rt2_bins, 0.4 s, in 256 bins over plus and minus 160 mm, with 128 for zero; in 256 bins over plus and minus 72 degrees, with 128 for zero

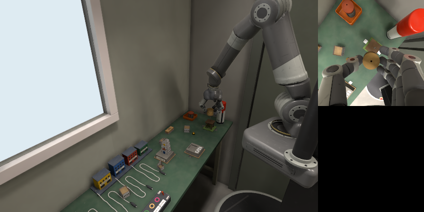R 516 -4 833, 23 -17 -96, -50 -86 3, 40, tips 0 -32 176, 30 29 178, 0 31 178, -30 28 178. Camera -240 778 1361, 80 -42 -42, -48 -87 -5

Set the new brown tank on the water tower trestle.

0 141 108 125 128 128 125 214 128 130 128 128 127 128 128 128 128 128 128 128
